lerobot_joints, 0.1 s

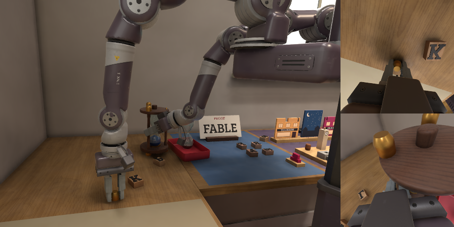R joints -56 93 7 62 40 -46 -13, 475 249 105, 79 36 -49, 41 -91 0, 12. L joints 56 69 38 65 -1 7 -68, 262 491 17, 0 0 -100, -22 -98 0, 23. Torso joints 907. Base. Camera -255 704 365, 77 -60 -21, -61 -79 3
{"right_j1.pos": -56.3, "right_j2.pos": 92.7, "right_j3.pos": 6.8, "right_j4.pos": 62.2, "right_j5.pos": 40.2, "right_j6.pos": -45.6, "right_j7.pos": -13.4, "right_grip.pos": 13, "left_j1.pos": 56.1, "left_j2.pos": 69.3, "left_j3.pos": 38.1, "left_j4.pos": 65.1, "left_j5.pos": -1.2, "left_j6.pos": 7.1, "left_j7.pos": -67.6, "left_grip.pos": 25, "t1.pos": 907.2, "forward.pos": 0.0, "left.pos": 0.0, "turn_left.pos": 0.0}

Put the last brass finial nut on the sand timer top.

{"right_j1.pos": -55.9, "right_j2.pos": 92.5, "right_j3.pos": 6.9, "right_j4.pos": 62.2, "right_j5.pos": 39.4, "right_j6.pos": -44.9, "right_j7.pos": -12.8, "right_grip.pos": 0, "left_j1.pos": 55.1, "left_j2.pos": 64.5, "left_j3.pos": 39.1, "left_j4.pos": 68.7, "left_j5.pos": -1.3, "left_j6.pos": 7.3, "left_j7.pos": -63.6, "left_grip.pos": 21, "t1.pos": 907.3, "forward.pos": -0.2, "left.pos": 0.0, "turn_left.pos": 0.0}
